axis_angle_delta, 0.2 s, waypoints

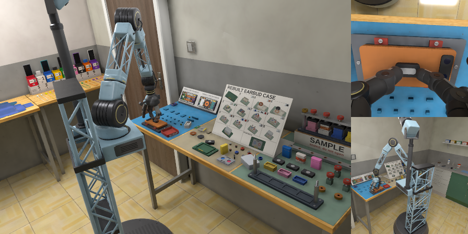R 412 416 61, 0 0 -100, -23 97 0, 20, tips 0 -23 176, 30 98 175, 0 20 178, -30 98 175. Camera -138 -1312 851, 34 85 -41, 90 -42 -12

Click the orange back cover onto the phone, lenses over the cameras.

position: 0.0 0.0 0.3; rotation: -0.18 0.40 -0.90 0.5; gripper: 2.3; thumb: 0.0 -0.2 0.0; index: 0.0 2.2 -1.4; middle: 0.0 0.3 0.0; ring: 0.0 2.2 -1.3
